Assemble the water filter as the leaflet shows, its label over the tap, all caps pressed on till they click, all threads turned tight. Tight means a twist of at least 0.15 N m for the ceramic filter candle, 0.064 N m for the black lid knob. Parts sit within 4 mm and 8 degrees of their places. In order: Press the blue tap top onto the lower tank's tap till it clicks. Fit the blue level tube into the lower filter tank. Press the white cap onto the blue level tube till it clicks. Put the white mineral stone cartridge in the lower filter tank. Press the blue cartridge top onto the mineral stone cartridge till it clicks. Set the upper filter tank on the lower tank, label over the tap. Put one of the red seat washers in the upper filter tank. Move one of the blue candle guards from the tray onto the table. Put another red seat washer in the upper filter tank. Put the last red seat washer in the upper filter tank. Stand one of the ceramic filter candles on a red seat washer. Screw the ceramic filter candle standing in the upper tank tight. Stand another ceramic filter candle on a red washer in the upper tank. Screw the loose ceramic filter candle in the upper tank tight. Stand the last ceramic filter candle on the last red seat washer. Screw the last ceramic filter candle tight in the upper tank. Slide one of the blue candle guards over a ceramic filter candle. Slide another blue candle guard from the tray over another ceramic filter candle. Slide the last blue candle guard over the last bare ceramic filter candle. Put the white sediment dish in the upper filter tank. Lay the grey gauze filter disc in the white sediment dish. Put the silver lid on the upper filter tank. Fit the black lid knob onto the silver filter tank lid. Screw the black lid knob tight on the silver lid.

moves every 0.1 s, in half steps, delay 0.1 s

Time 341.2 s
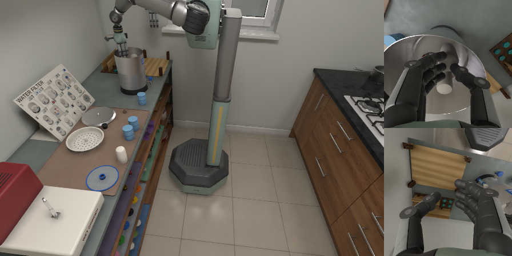C541 R431625694500600500517500401025t500477645i523521647m500521646r477520646e496542722 L384653620499600500456500590007t500513645i523488647m500489646r477489647e429553564

L503516497501612498500m500496503e501508504
L503516497501614498500e499512504
L503516497501614498500t500501500e500510506
L502516499501606498500e502506507
L502516499500592500500m500495503e502506507
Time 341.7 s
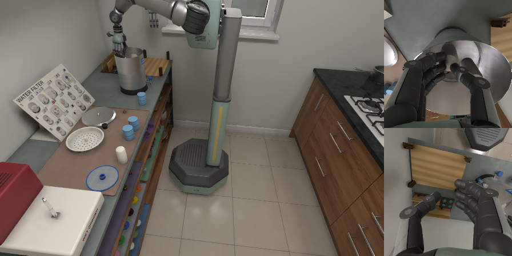C541 R431625694500600500517500401025t500477645i523521647m500521646r477520646e496542722 L384654620500600500556500583006t500513645i523488647m500489646r477489647e429552564

L502516499500572500500e502506507
L502516499501540498500m500493503
Lt500499499
Lm500492504
L504514499500502500500
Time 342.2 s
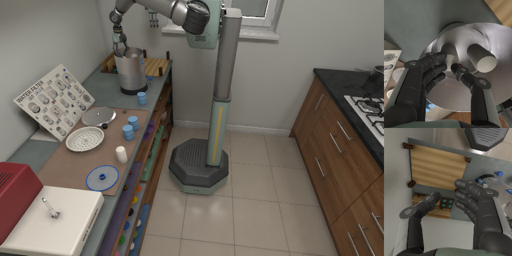C541 R431625694500600500517500401025t500477645i523521647m500521646r477520646e496542722 L384654620499600500589501545006t500514645i523488647m500491646r477489647e429550564

L504514499t500498500m500491504
Lm500490504
L502510499
L502498499t500498500
L502484499501496498500m500490504
L502474499498476499500
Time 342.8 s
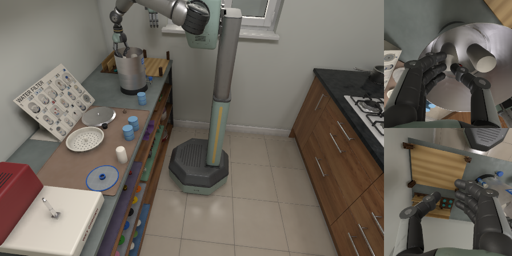C541 R431625694500600500517500401025t500477645i523521647m500521646r477520646e496542722 L384653620499600500589501545007t500513645i523489647m500489647r477489647e430550564

L503470497498452499500t500502500i500498500m500499499r500498500
L506480495499426498500t500506500i500495500m500501498r500494500
L506490495497406495500t500510500i500491500m500498497r500491500
L505498497497398495500t500512500i500489500m500494498r500489500
L502498499499400496500t500512500i500488500m500490499r500488500
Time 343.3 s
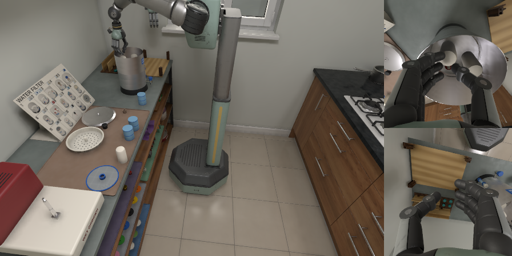C541 R431625694500600500517500401025t500477645i523521647m500521646r477520646e497542722 L384648621503600498553500585017t500517645i523484647m500482647r477485647e430551565

L501498498499400496500t500513500i500488500m500489500r500488500
L501498496500398494500t500512500i500488500m500488500r500488500
L506498495502398494500i500492500m500492500e490512484
L506498493503398497500e484500468
L506496493503398497500e481500459
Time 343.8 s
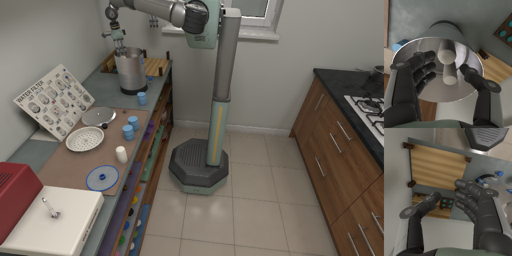C541 R431625694500600500517500401025t500477645i523521647m500521646r477520646e497542722 L384648621508600503460500592048t500533645i523468647m500468647r477468647e427558563

L506498495506398495500
L503498497507398498500
L503498497506398500500
L506498495506402500500
L505496497506402500500e491510468
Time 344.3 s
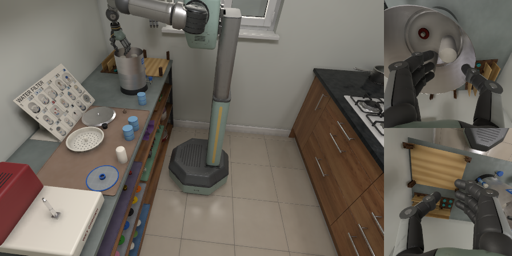C541 R431625694500600500517500401025t500477645i523521647m500521646r477520646e497542722 L384648621502599514402499519052t500535645i523466647m500466647r477466647e421561549

L505496497508402502500
L506496500507398504500e498494491
L506498500505398504500e505478512
L504496499505398506500e510470530
L504496501505398506500e516466544
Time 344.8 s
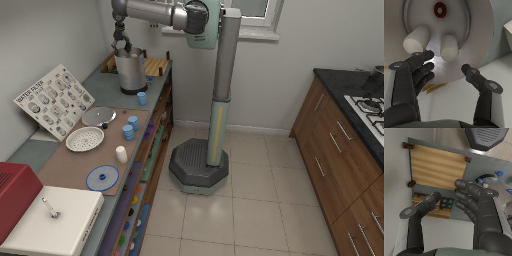C541 R431625694500600500517500401025t500477645i523521647m500521646r477520646e497542722 L384647621485598514428499430052t500535645i523466647m500466647r477466647e420560543

L504496501504400507500e522466559
L502500499502408507500e524482566
L502510499501422504500e525498564
L502522499501452502500e517506547
L503528497
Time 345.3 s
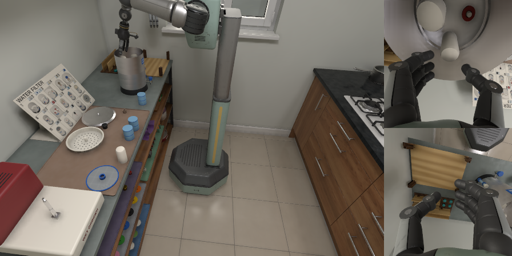C541 R431625694500600500517500401025t500477645i523521647m500521646r477520646e497542722 L384648622474597497509500400052t500535645i523466647m500466647r477466647e425554557

L502518494
hold
hold
hold
hold
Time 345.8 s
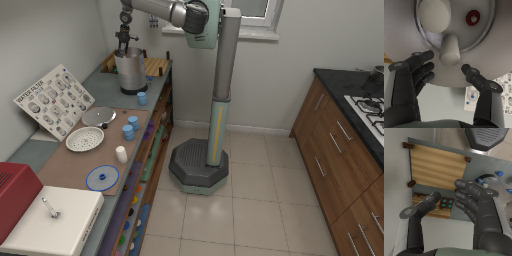C541 R431625694500600500517500401025t500477645i523521647m500521646r477520646e497542722 L384652621474597496515500401052t500535645i523466647m500466647r477466647e426555559

hold
L502500499
hold
hold
hold
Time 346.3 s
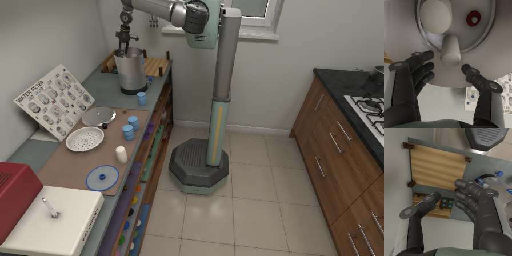C541 R431625694500600500517500401025t500477645i523521647m500521646r477520646e497542722 L384652622474597496515500401052t500535645i523466647m500466647r477466647e426555559

L504508493
L503518490
L502524492
L502526494
L501520496
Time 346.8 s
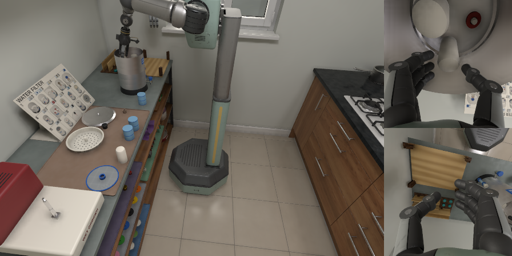C541 R431625694500600500517500401025t500477645i523521647m500521646r477520646e497542722 L385657621474597496515500401052t500535645i523466647m500466647r477466647e425558559

L503512497
hold
hold
L503498497
Lt500496500i500504500m500503500r500504500
Lt500493500i500507500m500507500r500507500
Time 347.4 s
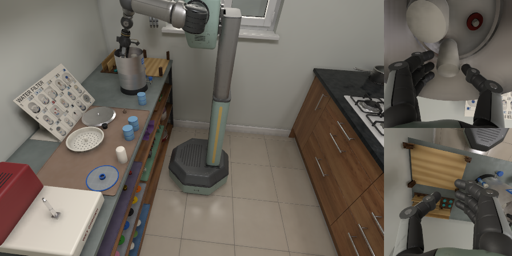C541 R431625694500600500517500401025t500477645i523521647m500521646r477520646e497542722 L385659621474597496515500401052t500535645i523466647m500466647r477466647e425560559

Lt500495500i500510500m500510500r500510500
Lt500494500i500505500m500505500r500505500
Lt500500499i500505500m500499500r500505500
Lt500490498i500502499m500504499r500503499
Lt500482495i500507498m500510498r500507498
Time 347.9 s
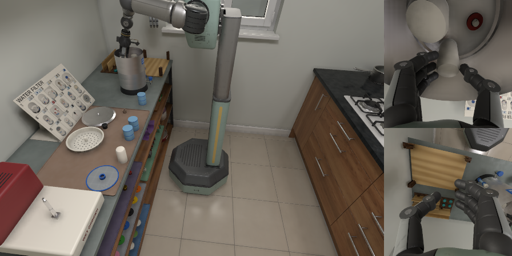C541 R431625694500600500517500401025t500477645i523521647m500521646r477520646e497542722 L385659621474597496515500401044t500531645i523475647m500470647r477475647e425560559

Lt500475492i500510497m500515497r500510497
Lm500515496
L502498501t500476491i500509498m500519495r500507498
Li500508498
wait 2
L503500497499506502500
